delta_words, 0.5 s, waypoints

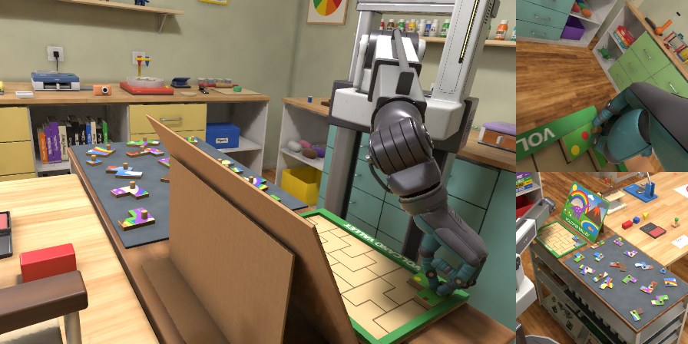R 315 328 466, -3 100 2, 91 4 -42, 2, tips 15 40 122, 24 62 122, 6 51 122, -8 30 72, -17 31 64. Base. Camera 360, 3 34 94, 100 -9 0

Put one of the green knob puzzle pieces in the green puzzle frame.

R right 0 tipnear 1 open 2t500499500i500501500m500501501l500500501 B500500500
